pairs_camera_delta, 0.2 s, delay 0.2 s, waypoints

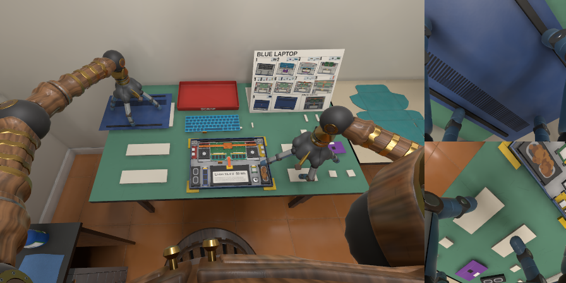R 347 89 794, 0 53 85, -4 -85 53, 81, tips 0 -50 179, 146 0 157, 0 50 179, -146 0 157. L -398 -175 1032, -1 53 85, 3 85 -52, 176, tips 0 99 179, 121 0 175, 0 -97 179, -121 0 175. Base. Head -10 58. Camera 816, 0 -53 -85

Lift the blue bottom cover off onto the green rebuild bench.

R: position x=-39 y=+3 z=+6 grip=+1 thumb thumb_x=+0 thumb_y=+0 thumb_z=+0 index index_x=-1 index_y=+0 index_z=+0 middle middle_x=+0 middle_y=+0 middle_z=+0 ring ring_x=+1 ring_y=+0 ring_z=+0 | L: position x=+1 y=+1 z=+1 rotation rx=+0.0 ry=+0.0 rz=-0.5 grip=-15 thumb thumb_x=+0 thumb_y=-14 thumb_z=+2 index index_x=+13 index_y=+0 index_z=-9 middle middle_x=+0 middle_y=+20 middle_z=+3 ring ring_x=-13 ring_y=+0 ring_z=-9 | base forward=+0 left=+1 turn_left=+0.0
